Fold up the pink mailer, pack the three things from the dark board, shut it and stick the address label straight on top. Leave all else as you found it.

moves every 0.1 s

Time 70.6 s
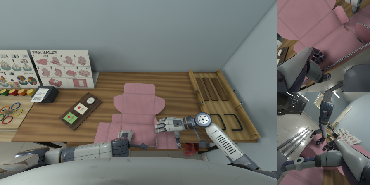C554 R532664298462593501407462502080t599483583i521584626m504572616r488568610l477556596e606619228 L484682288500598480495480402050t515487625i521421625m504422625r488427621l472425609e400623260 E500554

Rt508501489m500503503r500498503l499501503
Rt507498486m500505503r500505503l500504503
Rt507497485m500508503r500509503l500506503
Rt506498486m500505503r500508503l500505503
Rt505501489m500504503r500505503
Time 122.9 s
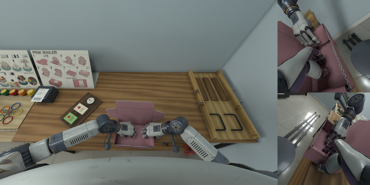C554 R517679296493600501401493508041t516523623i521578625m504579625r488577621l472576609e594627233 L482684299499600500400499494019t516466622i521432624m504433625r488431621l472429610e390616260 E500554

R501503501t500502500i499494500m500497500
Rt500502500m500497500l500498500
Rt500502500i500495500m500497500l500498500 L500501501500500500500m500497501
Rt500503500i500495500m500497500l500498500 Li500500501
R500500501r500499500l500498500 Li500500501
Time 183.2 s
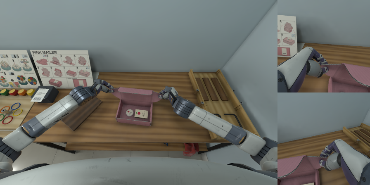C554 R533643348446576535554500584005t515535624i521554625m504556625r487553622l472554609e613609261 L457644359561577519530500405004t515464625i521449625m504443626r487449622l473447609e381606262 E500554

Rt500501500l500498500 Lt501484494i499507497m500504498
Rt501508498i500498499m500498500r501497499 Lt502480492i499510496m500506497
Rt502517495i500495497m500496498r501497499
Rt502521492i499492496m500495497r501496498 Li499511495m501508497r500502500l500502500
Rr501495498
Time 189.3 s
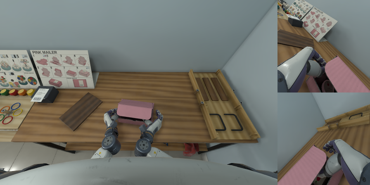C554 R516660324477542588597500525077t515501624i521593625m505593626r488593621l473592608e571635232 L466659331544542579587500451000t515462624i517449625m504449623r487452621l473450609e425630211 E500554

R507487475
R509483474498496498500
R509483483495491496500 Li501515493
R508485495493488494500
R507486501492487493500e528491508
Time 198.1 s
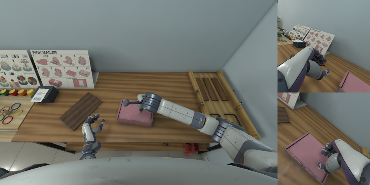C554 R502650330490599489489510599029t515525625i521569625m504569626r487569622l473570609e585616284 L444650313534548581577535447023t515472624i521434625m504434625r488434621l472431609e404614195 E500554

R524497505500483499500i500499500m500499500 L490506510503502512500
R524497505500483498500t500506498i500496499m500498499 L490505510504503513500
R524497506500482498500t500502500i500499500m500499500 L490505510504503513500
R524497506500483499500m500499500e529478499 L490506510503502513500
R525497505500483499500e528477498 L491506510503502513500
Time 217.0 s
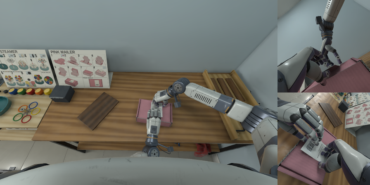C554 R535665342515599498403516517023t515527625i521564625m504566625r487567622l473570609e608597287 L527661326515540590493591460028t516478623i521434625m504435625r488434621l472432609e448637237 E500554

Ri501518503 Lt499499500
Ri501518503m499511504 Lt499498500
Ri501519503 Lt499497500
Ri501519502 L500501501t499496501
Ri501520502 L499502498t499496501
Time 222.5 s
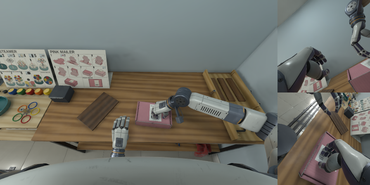C554 R531661320517598497402517513026t515527625i521568625m504568625r487567622l473570609e615595278 L483647307512541591495591459023t515472624i521434625m504434625r488433621l472432609e407626215 E500554

Ri500499500m500499500
hold
hold
hold
L500500499
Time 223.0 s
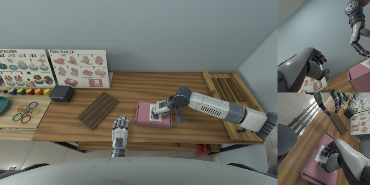C554 R531661319517598497402517513025t515527625i521567625m504567625r487567622l473570609e615595278 L483647307512541591495591459023t515472624i521434625m504434625r488433621l472432609e407626215 E500554

R500500500 L499499497
hold
L500500499
hold
hold
R505487500t500497500i500503500m500503500r500503500l500503500 L495499500t500504500i500496500m500496500r500496500l500496500
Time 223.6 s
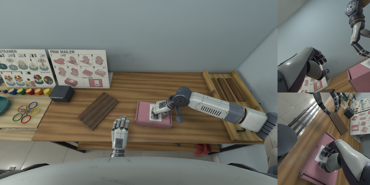C554 R531660319517598497402517512025t515527625i521567625m504567625r487568622l473570609e615595278 L483647307512541591495591459023t515472624i521434625m504434625r488433621l472432609e406625214 E500554

R511474499t500485500i500515500m500514500r500511500l500514500 L489499501t500516500i500484500m500486500r500489501l500485500
R519474499t500474500i500526500m500524500r500526500l499523498 L486499502t500527500i500474500m500473500r500474500l499476499
R525482498t500466499i500530500m500531501r500529501l498527494 L486499502t500533499i499471500m500466500r500471501l500475495
R533487499t500475498i500521499m500525500r500522500l500519493 L487498501t500525498i499479499r500477500l501484494
R539490500m500515499r500512499l500510495 L487498501i500490499m500487499r500488499l500489494
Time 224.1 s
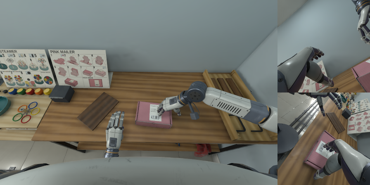C554 R545649319517598498402517513096t515490624i521602625m504603626r487601623l472601604e624586273 L476646308512541590495591459096t515510624i521399625m504396626r488399623l473404606e401623215 E500554

R541490500i500504499r500508499l501504498 L487498501i500495499r500492499
R542490499 L487499502i500496500l499494497
R542490499i500504499 L487499502l499495497
R541491499 L487498502
R541490500 L487498501l500498499
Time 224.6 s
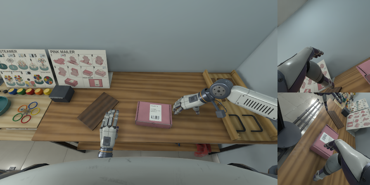C554 R567644318517599498402517513096t515488623i521605625m504606625r487607622l472605602e633574261 L469645309512541590495591459096t515512623i521395625m504394625r488393622l472398603e395619216 E500554

R542490500 L487499501
R542490499 L487499502
R539491499 L488498502
R524494499 L492499501
R508498500
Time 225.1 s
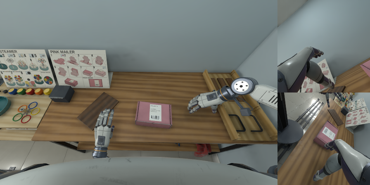C554 R584639318517599498402517513096t515488623i521604625m504606625r487607622l472605602e637564251 L463644309512541590495591459096t515512623i521395625m504394625r488393622l472396602e390616216 E500554

hold
hold
hold
hold
hold
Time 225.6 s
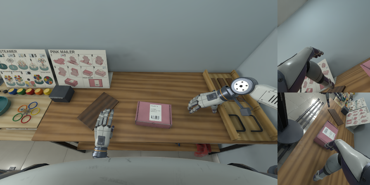C554 R584639318517598497402517513096t515488623i521604625m504606625r487607622l472605602e637564251 L463644309512541591495591459096t515512623i521395625m504394625r488393622l472396602e390616216 E500554

hold
hold
hold
hold
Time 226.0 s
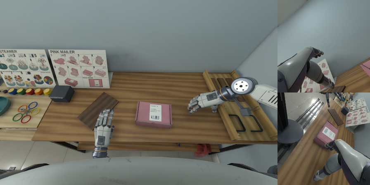C554 R584639318517598497402517513096t515488623i521604625m504606625r487607622l472605602e637564251 L463644309512541591495591459096t515512623i521395625m504394625r488393622l472396602e390616216 E500554

hold
hold
hold
hold
hold
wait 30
done
